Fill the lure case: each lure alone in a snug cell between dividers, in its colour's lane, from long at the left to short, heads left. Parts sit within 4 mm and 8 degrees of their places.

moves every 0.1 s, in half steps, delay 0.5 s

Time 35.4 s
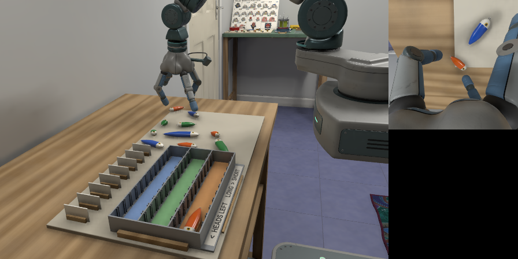C523 R483577507496600508410500456067t500457658i624500638m500543658r376500638e536465482

R487530482
R490530485
R495522494t500505500m500494500
R500512500
R500508500t500505500m500494500
Rt500501500m500497499
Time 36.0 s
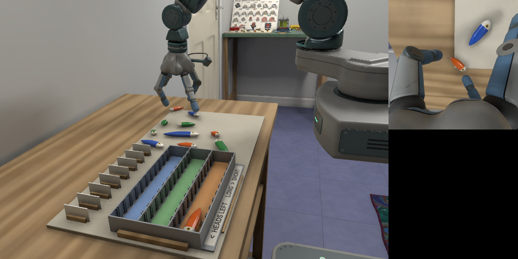C523 R482578506496600508411500455067t500457658i624500638m500543658r376500638e535466482

Rt500501500i499500501m500497499r501500501
Rt500502499
hold
Ri499500501r501500501
hold
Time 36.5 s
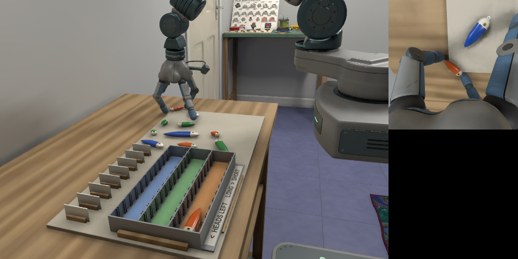C523 R481583504496600508411500455057t500462658i624500638m500538658r376500638e532468482

hold
R500486500
R502468499
R508450488500496500500
R516442473502494499500
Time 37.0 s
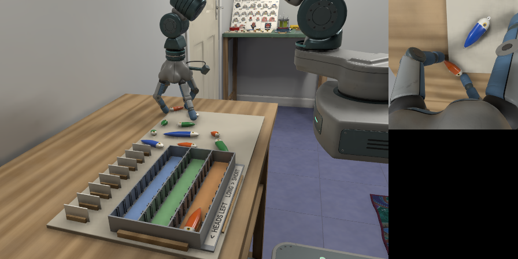C523 R481583504496600508411500455055t500463657i623500639m500537658r377500639e532468482

R533450446502488499500
R548466418500484500500e561460464
R558484399500480500500
R561496389500478500500
R554502381499478498500
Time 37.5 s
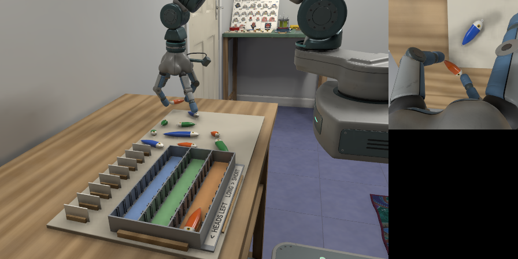C523 R482575503496600508412500453055t500463657i622500640m500537658r378500640e535464481

R550502377499476498500
R547502376499476498500
R541504374500476500500
R532504374500478500500
R525502372499478498500
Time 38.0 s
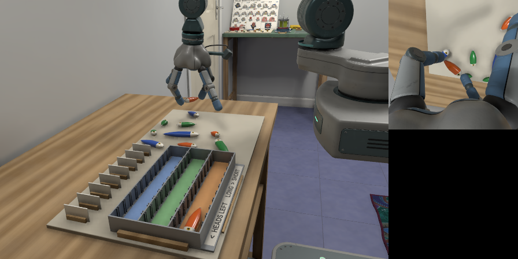C523 R495569478494599508421500439055t500463657i622500640m500537658r378500640e549454470

R521502370499476498500e494504455
R513502369499476498500e486510452
R505502370499476498500
R497502369500478500500
R487504367500478500500
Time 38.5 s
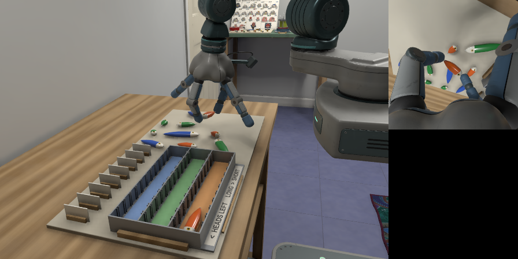C523 R506569445492599507435500424055t500463657i622500640m500537658r378500640e556450458

R484504369498476501500
R479512379498478501500
R476518394498480501500
R480520423498486501500
R487516453498492501500
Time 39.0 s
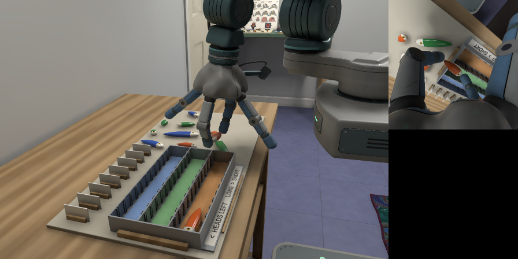C523 R508569414491599506451501413055t500463657i622500640m500537658r378500640e551452443

R493510480
R498506494499498498500
hold
R498502501498500501500
hold
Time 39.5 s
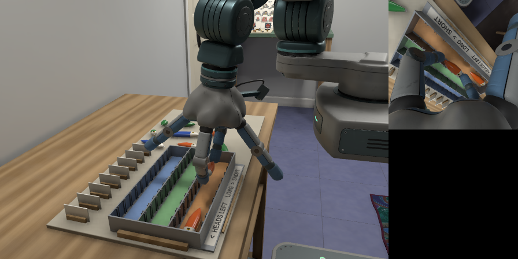C523 R503572384490599504468501405055t500463657i622500640m500537658r378500640e541457423

hold
R500514500i499500501m500497499
R500528500t500502500m500496499r501500501
R500534500i498500502r502500502
R500534500
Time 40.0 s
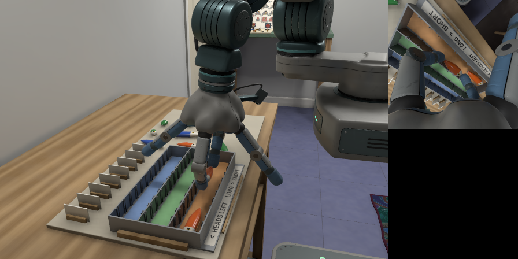C523 R502573382490599503469500405055t500463657i622500640m500537658r378500640e540458421

R501526502
R501520502t500503499i499500501r501500501
R500512500
R500508500t500502499m500497499
Rt500501500m500499500
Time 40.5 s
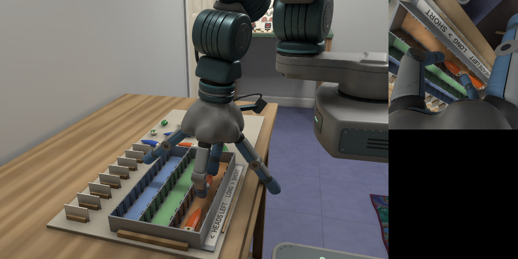C523 R502578382490599503469500405055t500463657i621500641m500536657r379500641e539460419

Rt500498500m500501500
Rt500496500i501500500m500503500r499500500
Rt500495500m500504500
Rt500497500i501500499m500504500r499500499
Ri503500498r497500498
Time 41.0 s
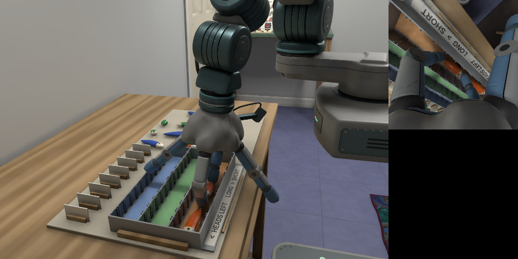C523 R502581382490599503469500405055t500463657i620500642m500537657r380500642e537462417

Ri503500497r497500497
R500500500i503500497
R500490500r498500498
R500478500t500506500m500494500
R498472504496500501500t500512500i501500499m500488500r499500499
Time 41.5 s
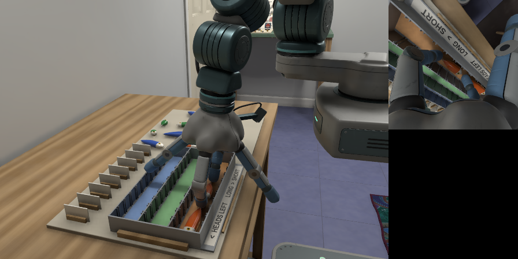C523 R502581382490599503469500405064t500458657i620500642m500541658r380500641e537462417

R498474510490498501500t500512500m500488500
R496486517481498503500t500511500m500489500
R494496518477500504500t500502499i499500501m500496498r501500501
R494500515481500503500t500504500i500500499m500496500r500500499
R496502511488500502500t500502500i499500501m500497499r501500501
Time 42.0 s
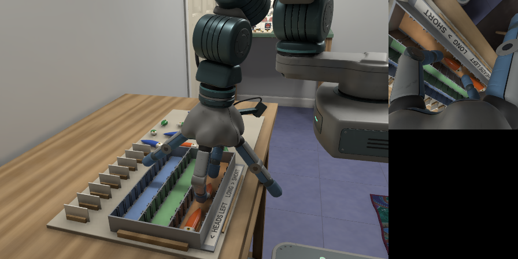C523 R502578382490599503469499405059t500461657i623500639m500539658r376500639e538461418

R498502507493500501500i501500499m500498501r499500499
R500502503t500501499i499500501m500497499r501500501
Rt500499500i500500499m500501500r499500499
Rt500500501m500500501
Rt500500501i501500499m500501501r499500499
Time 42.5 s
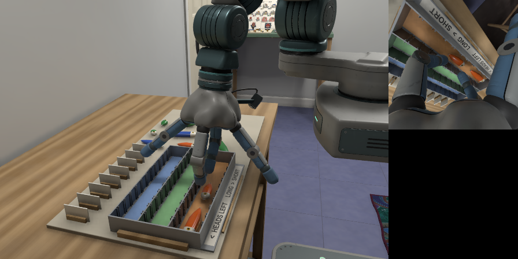C523 R501575385487598488470484406035t500473657i623500639m500527657r377500639e541457428

R504510499500498500500
R510524497502494499500i500500501
R510530497502494499500i500500501
R506524498
R502514496
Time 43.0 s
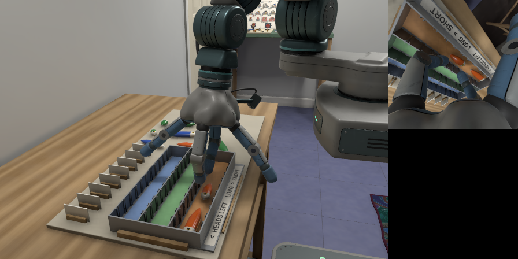C523 R501575386487598485470482406032t500474658i623500638m500525657r376500638e541457430

R499506490500504500500
R498504486500506500500
R497504484501508502500m500499500
R498504486501506502500
R498504488500504500500t500501500
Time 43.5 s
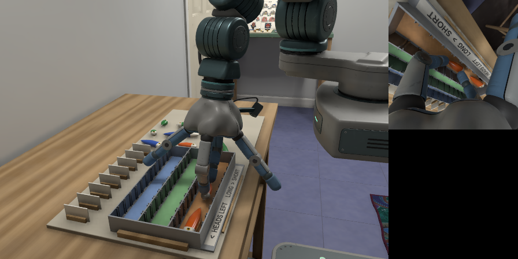C523 R502579385488598486473483405032t500474658i624500638m500526658r376500638e539459427

R499502493t500501499
R500500497t500502499
R502494499500502500500
R500484500
R494478502t500499500
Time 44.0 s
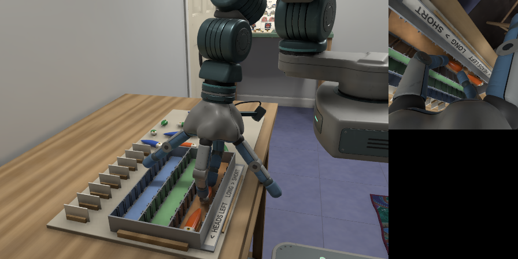C523 R502580382486598486468483407032t500474658i624500638m500525658r376500638e539460425

R482478507
R481482508
hold
R497500500
hold
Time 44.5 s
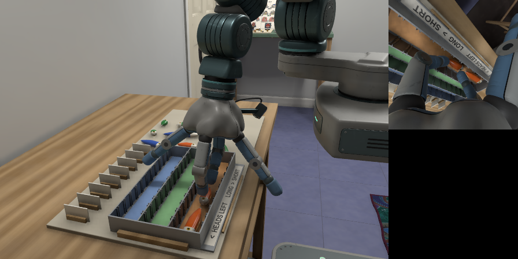C523 R502577381486598486467482407030t500476657i624500638m500525658r376500638e540459425

hold
R501490504
R503478510502502499500m500499500
R507474530503506497500m500498499r501500501
R510478555503510497500t500502500m500498500r499500500
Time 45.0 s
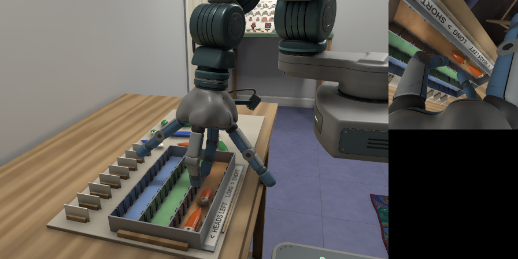C523 R499574382487598486467483407031t500475657i624500638m500525658r376500638e540458428

R513486583503516495500t500501500m500498499r501500501
R517496604505520493500i499500501r502500502
R519502615506522492500i499500500r501500501
R518504618506522492500i499500501r501500501
R520504619506522492500i498500501
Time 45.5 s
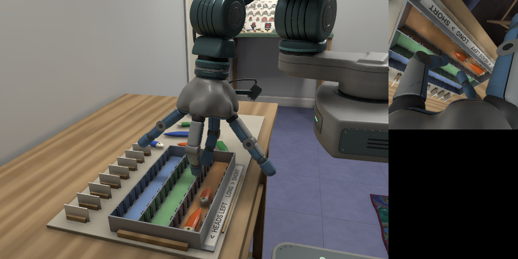C523 R500569386487598488464484408030t500475657i624500638m500524657r376500638e542455431

R520508619506524492500i498500502
R520518619505524490500
R520528617505522490500i499500501
R518532608505520493500i499500501
R516532594505518493500
